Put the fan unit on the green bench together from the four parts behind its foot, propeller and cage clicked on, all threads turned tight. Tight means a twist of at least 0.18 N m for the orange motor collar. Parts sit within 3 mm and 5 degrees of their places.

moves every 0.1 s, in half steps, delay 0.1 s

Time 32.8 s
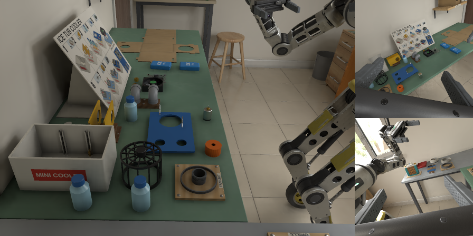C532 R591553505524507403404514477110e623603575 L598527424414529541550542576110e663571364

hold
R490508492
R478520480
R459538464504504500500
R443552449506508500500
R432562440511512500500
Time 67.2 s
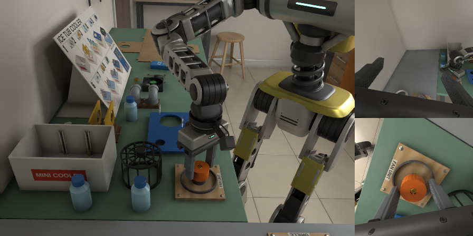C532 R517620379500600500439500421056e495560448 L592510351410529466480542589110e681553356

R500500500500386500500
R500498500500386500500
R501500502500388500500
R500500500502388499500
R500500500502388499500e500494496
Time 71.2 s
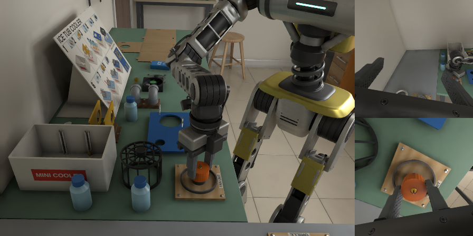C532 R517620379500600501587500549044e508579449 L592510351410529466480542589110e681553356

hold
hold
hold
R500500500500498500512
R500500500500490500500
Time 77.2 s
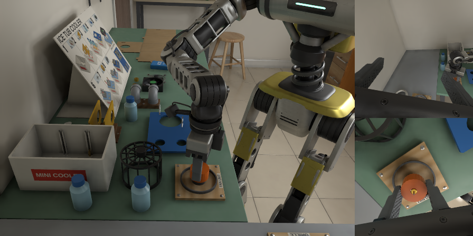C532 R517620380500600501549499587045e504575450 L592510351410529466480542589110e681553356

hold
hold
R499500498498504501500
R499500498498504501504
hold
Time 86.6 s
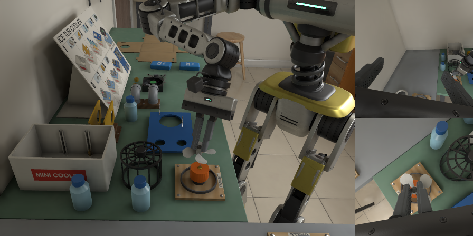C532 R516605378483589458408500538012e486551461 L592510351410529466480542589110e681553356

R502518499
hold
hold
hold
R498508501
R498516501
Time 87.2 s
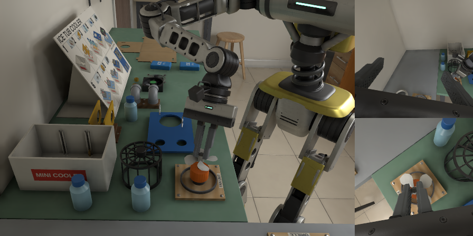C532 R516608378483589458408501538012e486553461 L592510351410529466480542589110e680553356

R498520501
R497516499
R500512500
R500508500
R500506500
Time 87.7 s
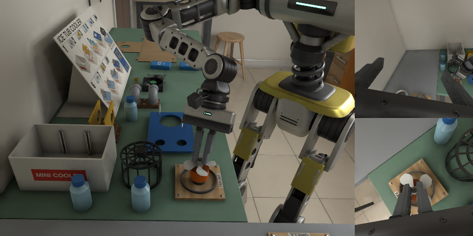C532 R516612378483589458408501538012e487555462 L592510351410529466480542589110e680553356

hold
hold
R498512501
R498520501
R498526501
R498530501
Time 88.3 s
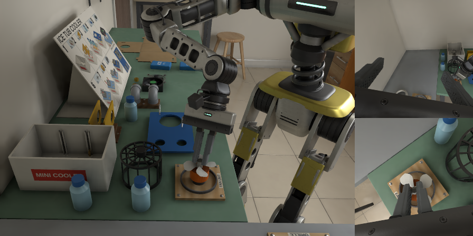C532 R516612378483589457408500538012e487555462 L593510351410529466480542588110e680553356

hold
hold
R498518501
R498510501
R498502501
R498496501502500499500
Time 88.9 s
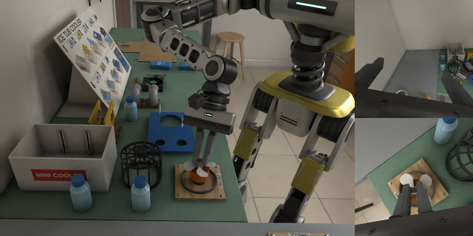C532 R516612378483589457407500538012e487555462 L593510351410529466480542589110e681553356

R498494501
hold
hold
R500500500
hold
hold
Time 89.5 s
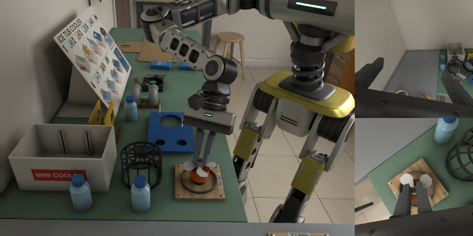C532 R516612378483589458407500538011e487555461 L592510351410529466480542589110e680553356

hold
R499500503500500500521
hold
R500500500
hold
R500492500
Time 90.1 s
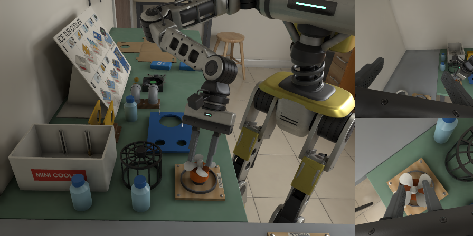C532 R516612378483589458407500538032e487555462 L592510351410529466480542589110e680553356

R497474503498500501500
R485456510494498502500
R466444518488496503500
R447442523481494506508
R430452530476492510500
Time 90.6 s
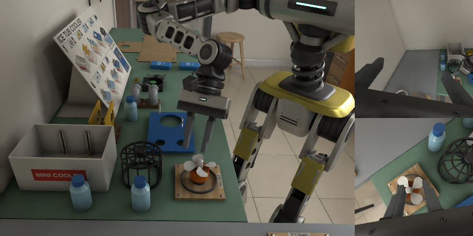C532 R509601382482585450407501536040e482550471 L592510351410529466480542589110e680553356

R419462530474490510508
R415472530471490509500
R420480526471492509500e498486598
R430490519476492510500e504490574
R445500509483494507500
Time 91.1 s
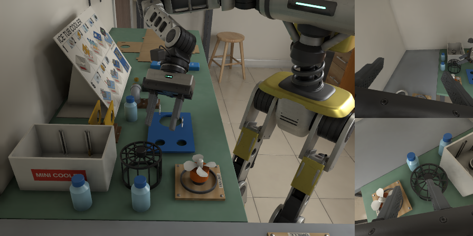C532 R489594389480568430404500527048e481547496 L592510351410529466480542589110e680553356

R466512501491498504500
R483514496494500502500
hold
R499502498
hold
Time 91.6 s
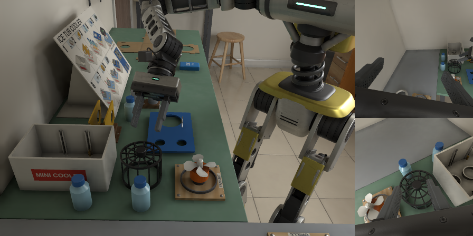C532 R484596389479564426404499526048e481548499 L592510351410529466480542589110e681553356

hold
R496516491
R494530481499498498500
R492538475
R490538476
R492536480502500499500
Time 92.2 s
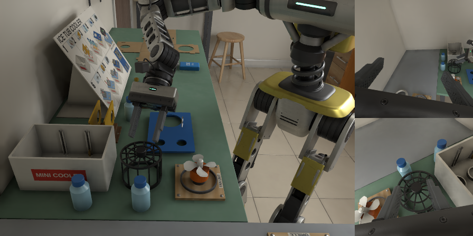C532 R482603384481564426403500526048e482552494 L592510351410529466480542589110e681553356

R493528483
R496520489
R497512493
hold
R499500498
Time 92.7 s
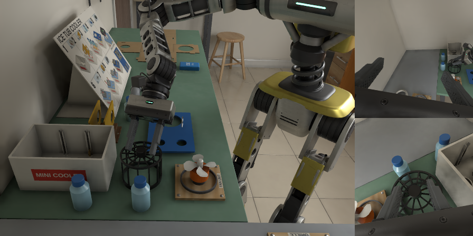C532 R481608381481565426403500526048e482555491 L592510351410529466480542589110e681553356

R500500500500500500460
R500500500500500500460
R500500500500500500461
hold
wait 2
R500480500
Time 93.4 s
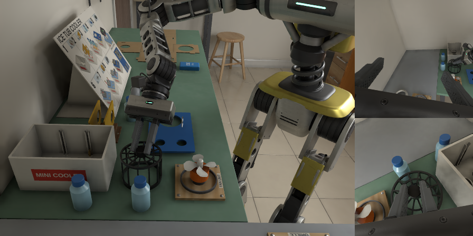C532 R481608381481565426403500526022e482555491 L592510351410529466480542589110e681553356

R500454500e493472503
R504426500e490458506
R511410500500498500500e491454504
R523400497500494500500
R535404495500492500500
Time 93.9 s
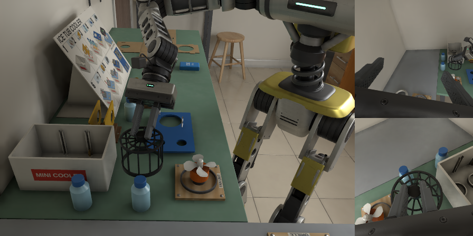C532 R483592381481565426403500525022e480545492 L592510351410529466480542589110e681553356

R560426493500488500500
R584452490500482500500
R597490489500478500500e500500472
R600520490500478500500e501512470
R589534492500482500500e503522469
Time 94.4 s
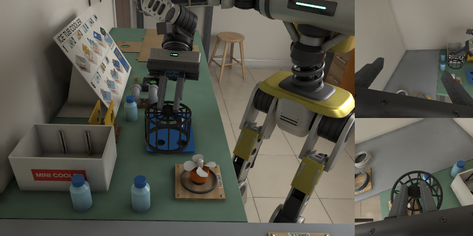C532 R502579379492565424401500510022e479543487 L592510351410529466480542589110e680553356

R572534493499486498500e503520471
R547530494499490498500e503520481
R527524498500492500500e503514490
R511514500
hold
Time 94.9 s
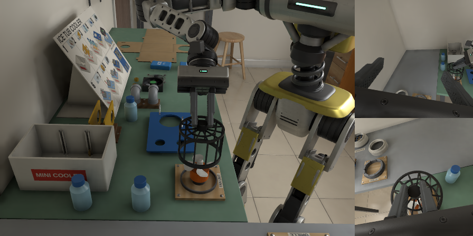C532 R516587378501565424400500499022e480547482 L592510351410529466480542589110e681553356

hold
hold
R501512497
R501528497
R502544499
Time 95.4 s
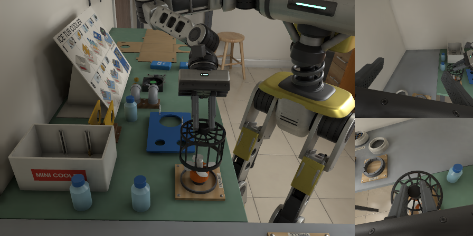C532 R517590377501565424400500499022e480549482 L592510351410529466480542589110e681553356

R500552500
R500554500
R500550500
R500540500
R501532502e504512500
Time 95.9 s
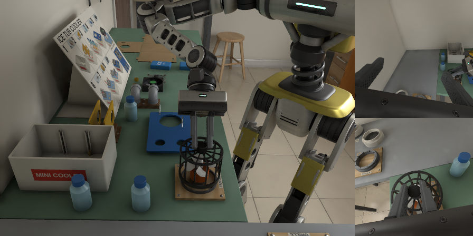C532 R517603377501565424400500499022e483557482 L592510351410529466480542589110e681553356

R500522500
R500516500
hold
hold
hold
R500514500
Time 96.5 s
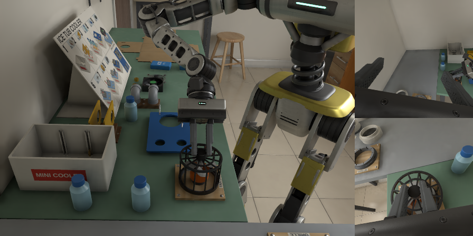C532 R517606377501564424400500499022e483558482 L592510351410529466480542589110e680553356

R500522500
R499532503
R499540503
R499544503
R498548501
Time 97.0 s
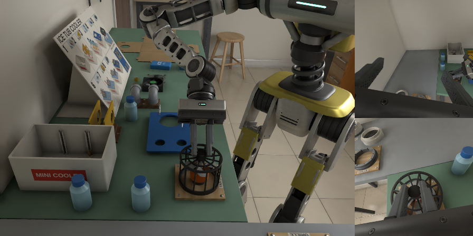C532 R517606377501561421400500499022e484559483 L593510351410529466480542588110e680553356

hold
R498548501
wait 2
R498532501
R498518501
R498506501
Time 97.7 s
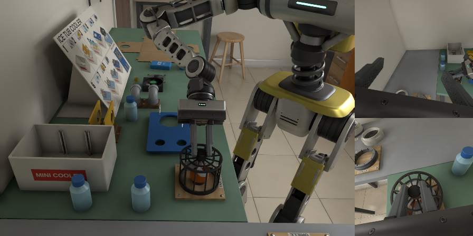C532 R517606377501562422400500499022e483559483 L593510351410529466480542588110e680553356

R500496500e494484491
R500494500
R500492500
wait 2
R500500500500500500500
hold
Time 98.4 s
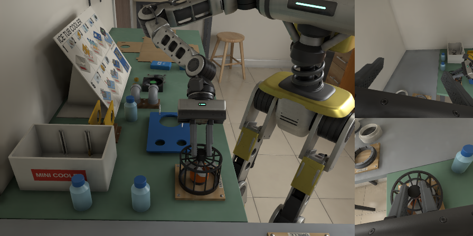C532 R517606377501565424400500499022e483558482 L592510351410529466480542589110e681553356

hold
hold
R500500500
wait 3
R500500500500500500524
hold
hold
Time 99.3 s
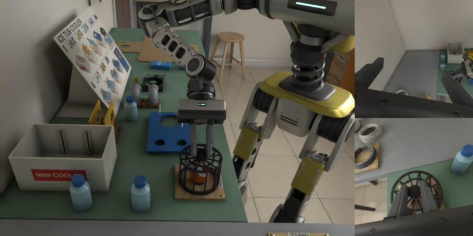C532 R517606377501565424400500499046e483558482 L592510351410529466480542589110e680553356

hold
R501498502
R500478504500502500500
R499454509
R499436518
R499426529500500500540
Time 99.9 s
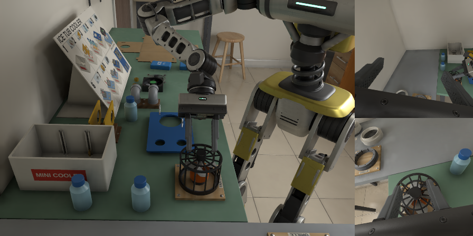C532 R517600379500565424400500500046e482554484 L592510351410529466480542589110e680553356

R499424541500500500540e488452539
R499432552500500500540e490454551
R500446554500500500525e496462553
R500460548
R501474534
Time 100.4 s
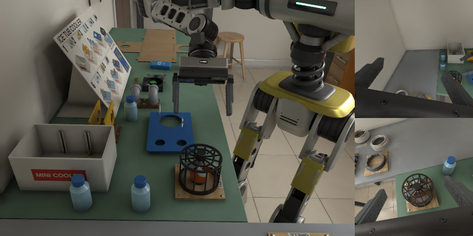C532 R517582391500564424400500500110e480543496 L592510351410529466480542589110e680553356

R500484522
hold
R499498503
hold
hold
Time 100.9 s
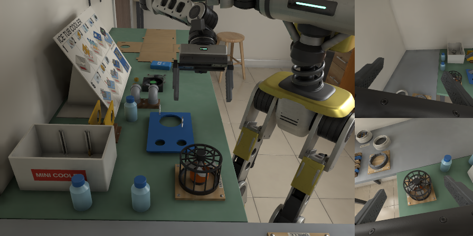C532 R517579395500565424400500500110e480542499 L592510351410529466480542589110e680553356

hold
hold
hold
hold
hold
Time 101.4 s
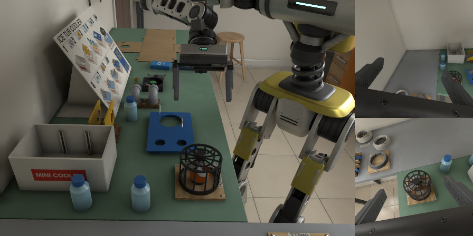C532 R517579395500565424400500500110e480542499 L592510351410529466480542589110e680553356

hold
hold
hold
hold
hold
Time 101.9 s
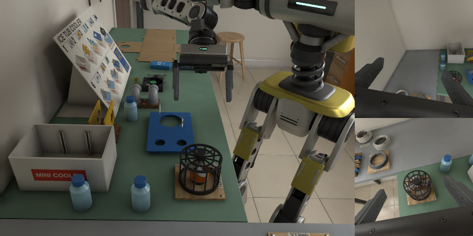C532 R517579395500565424400500500110e480542499 L592510351410529466480542589110e680553356

done
